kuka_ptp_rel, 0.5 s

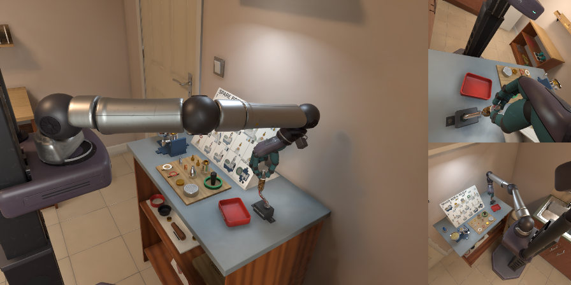R joints 38 85 64 28 -49 112 -150, 592 -231 153, 5 -4 -100, -77 64 -6, 12, tips 17 33 124, 24 59 125, 6 60 126, -10 43 56, -22 42 51. Torso joints 833. Base. Camera -29 -757 713, 53 69 -49, 81 -58 6

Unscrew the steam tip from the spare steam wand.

PTP_REL {A1 0.01, A2 -0.05, A3 -0.15, A4 -0.04, A5 0.11, A6 0.02, A7 -0.09}
GRIP(28.3)
SET_thumb({thumb_x -2.3, thumb_y -7.2, thumb_z 1.3})
SET_index({index_x 0.0, index_y 8.5, index_z 0.3})
SET_middle({middle_x 0.1, middle_y 9.8, middle_z -0.5})
SET_ring({ring_x 0.2, ring_y -2.5, ring_z 6.6})
SET_little({little_x -0.4, little_y -1.1, little_z 3.1})
